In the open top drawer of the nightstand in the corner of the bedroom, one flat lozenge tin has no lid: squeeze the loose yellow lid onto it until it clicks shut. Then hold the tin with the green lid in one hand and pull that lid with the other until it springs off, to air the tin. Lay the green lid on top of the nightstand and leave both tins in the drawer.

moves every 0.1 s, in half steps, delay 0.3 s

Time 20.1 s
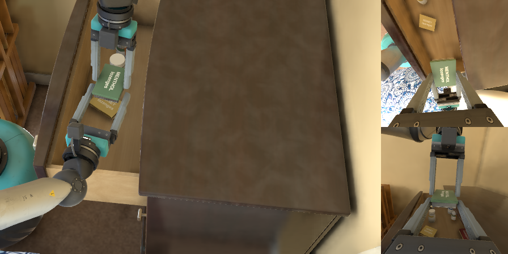C556 R476710408524500597597500476056e413676318 L476708411494597475597500476057e450641486

R500500500500500500490
R501500498500500500490
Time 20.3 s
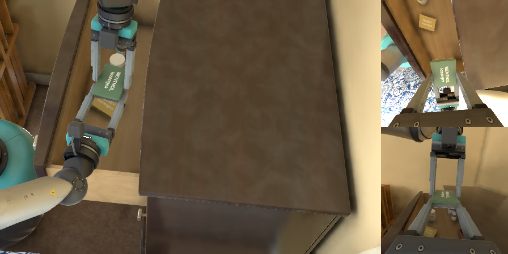C556 R476710408524500597597500476053e413676318 L476708411494597475597499476057e450641486

hold
hold
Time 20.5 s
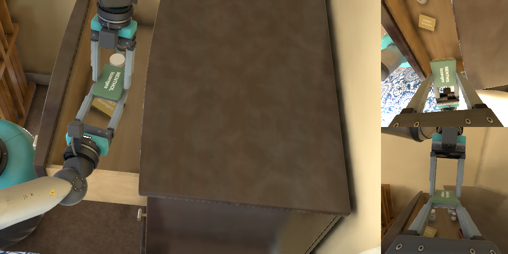C556 R476710408524500597597500476052e413676318 L476708411495597475597499477057e450641486

hold
hold
hold
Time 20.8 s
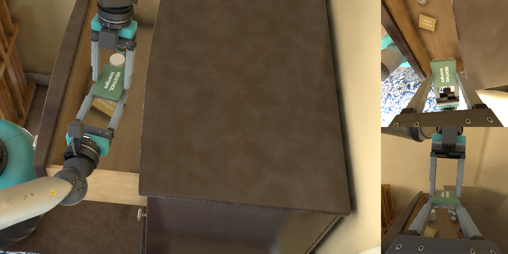C556 R476710408524500597597500476052e413676318 L476708411494597475597499477057e450641486

L500492500
L500486500
R500500500 L498482499
L498480499
L500480500
